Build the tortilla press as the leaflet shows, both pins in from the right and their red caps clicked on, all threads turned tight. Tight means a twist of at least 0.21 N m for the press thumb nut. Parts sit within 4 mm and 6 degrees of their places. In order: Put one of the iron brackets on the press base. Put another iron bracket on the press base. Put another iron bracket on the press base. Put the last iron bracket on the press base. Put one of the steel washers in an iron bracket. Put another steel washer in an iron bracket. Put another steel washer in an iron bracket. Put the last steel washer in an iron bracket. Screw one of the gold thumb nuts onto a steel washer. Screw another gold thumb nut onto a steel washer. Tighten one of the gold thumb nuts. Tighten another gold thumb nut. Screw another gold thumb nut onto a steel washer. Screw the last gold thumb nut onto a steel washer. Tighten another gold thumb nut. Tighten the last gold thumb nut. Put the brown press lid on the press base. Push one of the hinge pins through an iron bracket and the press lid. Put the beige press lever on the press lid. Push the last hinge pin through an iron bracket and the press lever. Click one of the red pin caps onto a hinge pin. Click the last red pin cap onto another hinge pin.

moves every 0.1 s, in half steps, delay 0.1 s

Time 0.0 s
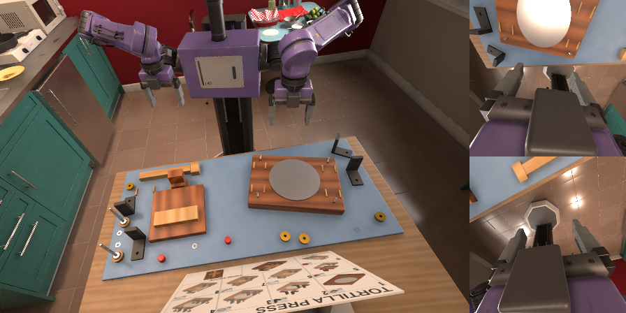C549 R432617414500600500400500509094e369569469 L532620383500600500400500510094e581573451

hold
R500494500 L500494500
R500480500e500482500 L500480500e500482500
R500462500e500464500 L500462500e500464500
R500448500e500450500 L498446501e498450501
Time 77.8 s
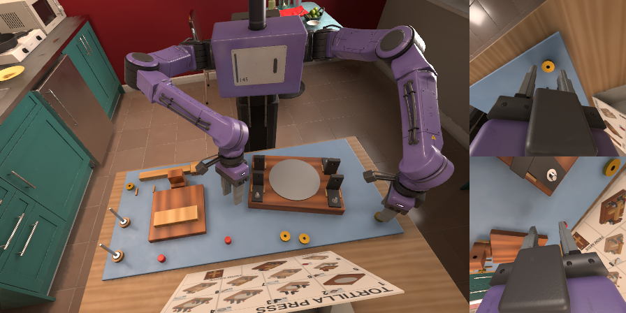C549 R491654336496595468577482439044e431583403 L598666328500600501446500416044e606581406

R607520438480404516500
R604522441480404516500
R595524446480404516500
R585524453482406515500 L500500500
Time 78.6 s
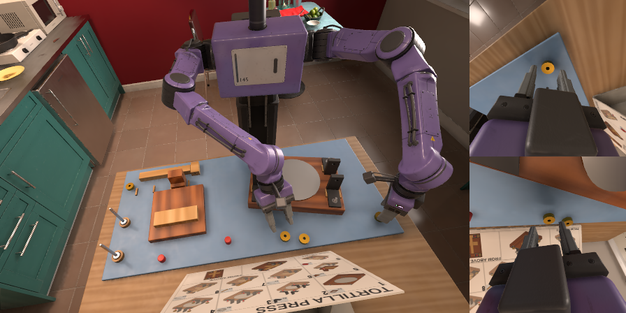C549 R522663319520589459591499542044e450595397 L598666328500600500446500416044e606580406

R502510493
R501504497
hold
hold
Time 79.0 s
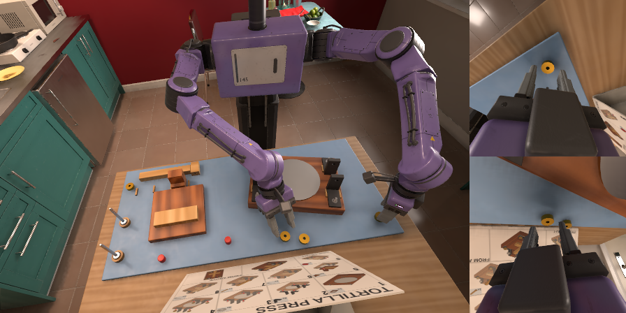C549 R523665317522588459588500548044e452597397 L598666328500600500446500416044e606580406

R502510495500512500500 L498512501499498498500
R505522490500522500500 L496526501499496498500
R509534486500524500500 L498538501
R508538482500516500500 L500540500
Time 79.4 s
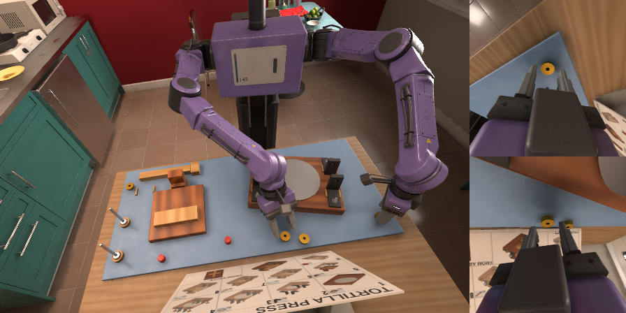C549 R524668316518588457592500539044e456599397 L597670328500600500447500415044e605582405

R507530485 L500532500
R503518490 L500518500498500501500
L498508501
hold
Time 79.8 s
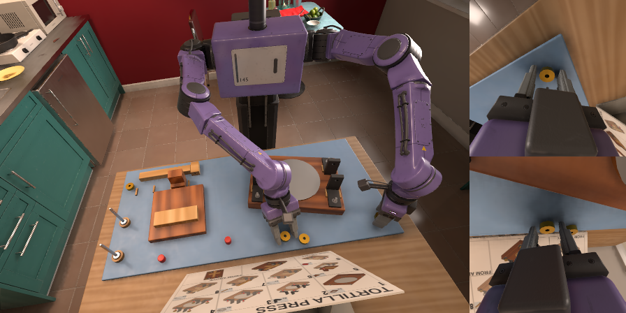C549 R525673314517588456593500536044e460603397 L597674328500600500447500415044e605584404

hold
R500500500500500500460 L500500500500500500460
R500500500500500500460 L500500500500500500460
R500500500500500500468 L500498500500500500465
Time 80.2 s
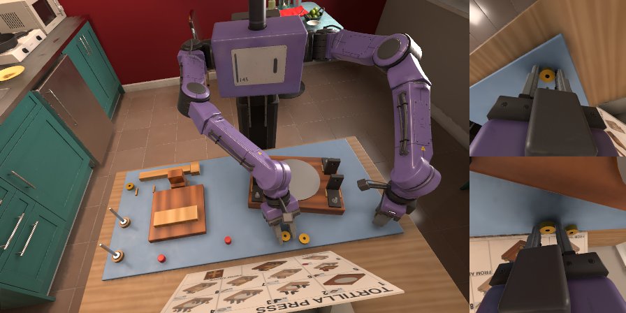C549 R525672314517588456593500536029e460603397 L597674328500600499447500415027e605584404

hold
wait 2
R500480504499488498500 L499466503500498500500
R496462512499472498500 L497430508500494500500
R484446530500446500500 L486392525500490500500e515432535
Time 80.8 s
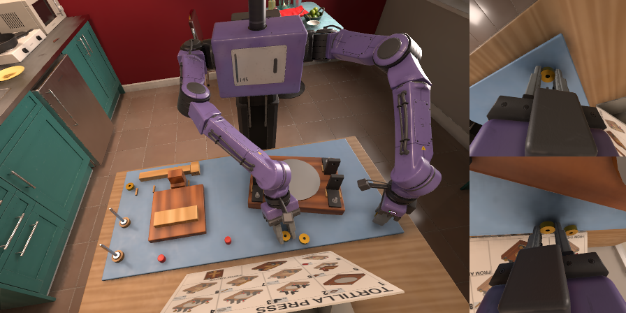C549 R525671314519588457592500540029e457601397 L597671328500600499448499415027e606580406

R473442553500424500500 L472380549500488500500e521416550
R461442573500410500500 L458384574502486499500e522408564
R454442582499404498500 L447400595502484499500
R450450588502404499500 L438424612503484501500
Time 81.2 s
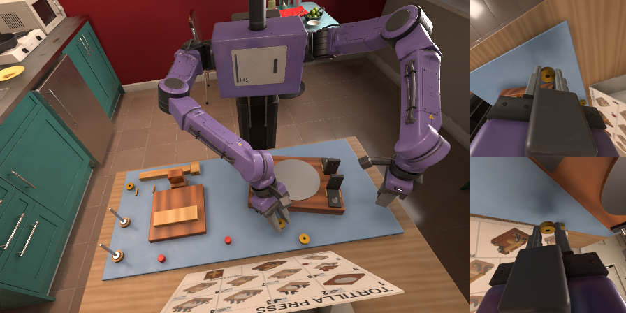C549 R521662322534588467569501573029e443597397 L593652336500600499454499411027e609568414

R449454590502404499500 L433444620503484501500
R450464588502404499500 L430462625503484501500e505432580
R454474580502408499500 L429476628502484499500e499442575
R465490560502424499500 L432496625503482501500e495452566
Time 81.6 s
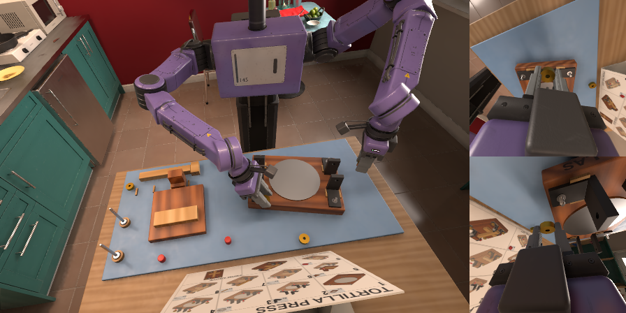C549 R510653340547588496507501600029e425595402 L579640360500600499465499406027e611550433

R478504538503444501500 L438516612503482501500e487462550
R490514519503468501500 L460542575503486501500e485482516
R498518505 L481562535e488502485
L495570508e492514467
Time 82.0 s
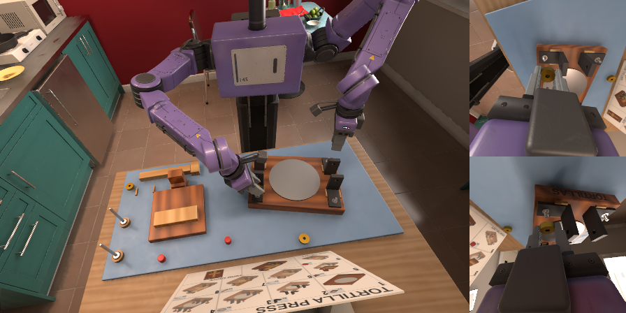C549 R506653347546588512475500597029e425596402 L570642377501600499474499404027e609545439

R501506497 L498564501e491516465
L500548500e493512475
L499530503e495508482
L499514503
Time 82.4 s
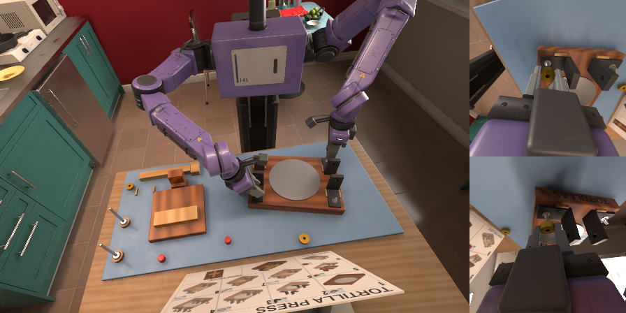C549 R506655346545588513474499597029e426596402 L569654378500600500475500403027e607547433

hold
hold
hold
hold
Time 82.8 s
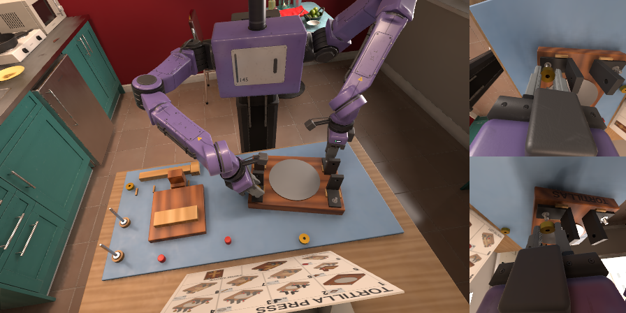C549 R506655346545588513474499597029e426596402 L569656378500600500474500403027e607548431

R500502500 L501500502
R503504501498500501500 L503504501
R503508501 L502508499
R503510501497500499500 L502510499
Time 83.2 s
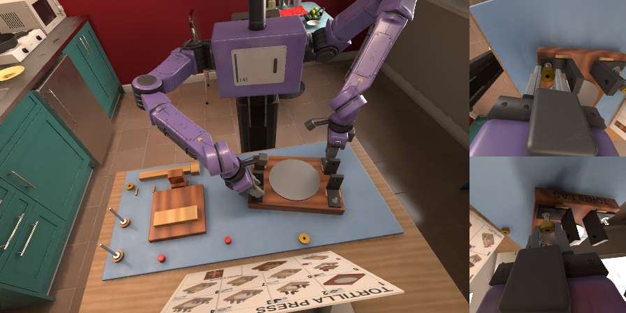C549 R507655347545588512474500597029e426597402 L569657378500600500474500403027e607548431

R502510499497500499500 L500512500
R502510499 L500512500
R500512500 L500512500
R500514500 L500512500
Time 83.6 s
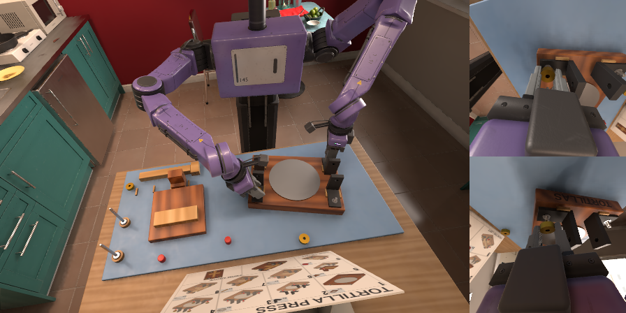C549 R507657346546588511474501597029e426597402 L569659378500600500474500403027e606549430

R500514500 L500512500
R500512500 L500512500
R500510500 L500510500
hold
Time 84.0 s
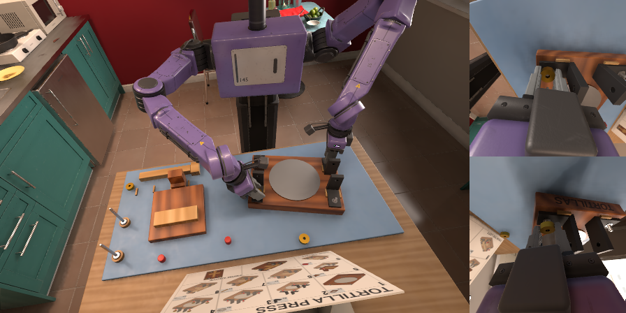C549 R507660347546588511474501597029e426599402 L569662378500600500474500403027e605549428

R500502500
hold
hold
R500502500500500500510 L500500500500548500500e530520499
R500504500500500504500 L500500500500598500500
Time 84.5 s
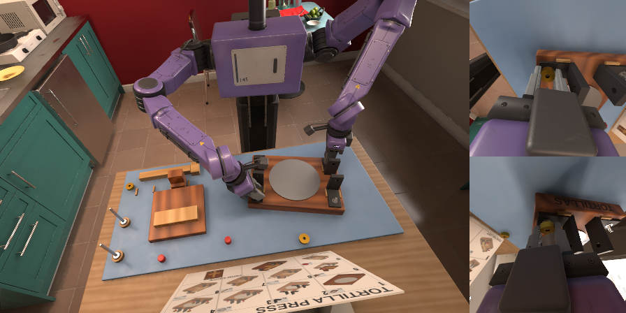C549 R507660347545588511474501597039e426599402 L569662378500600500467500406027e606550428

R500506500493500526500 L500498500500630500500e566548498
R497506499488498552500 L500498500500636500500
R493506498481498567500 L500498500500636500500e557554497
R501498502503500486500 L500500500500470500500
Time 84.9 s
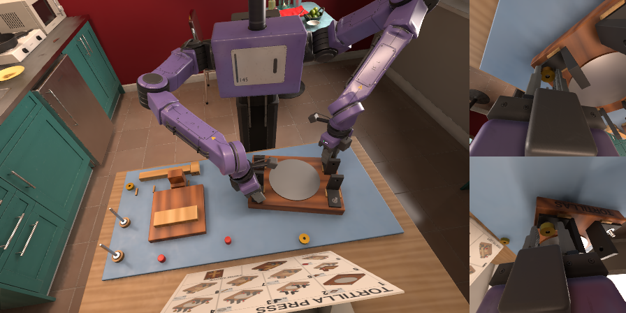C549 R506661346521598506473500596039e435592400 L569662379500600500407500463027e618559428

R503494501510502460500
hold
hold
hold
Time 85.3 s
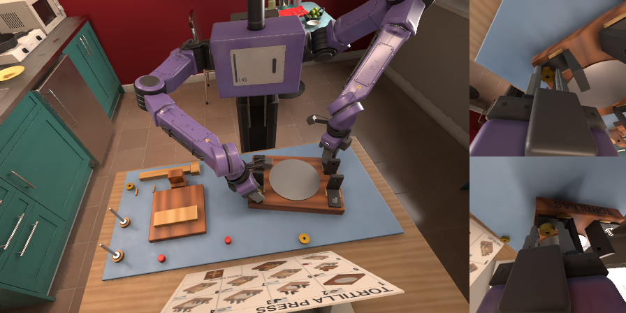C549 R506661347538592510474501596039e429596401 L569662378501600499425500433027e614555428

L500498500501546502500e523522500
R498502501499500503500 L500498500501594502500
R498504501495500521500 L500498500501626502500e551552500
R500504500489500543500 L500498500502632499500e546552497
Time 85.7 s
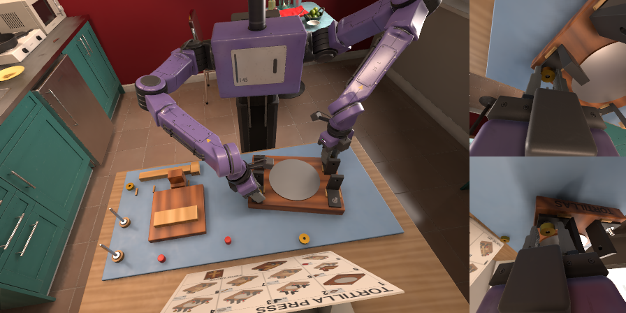C549 R506661347534594509474500596039e430595401 L569662379500600500403500475027e619560428

R499502498485500555500 L500498500502632499500
R497502497485496555500 L497498499502632499500
R496500500486472537500 L497498499500632500500e529544497
R496500501492444518500 L497498499500634500500
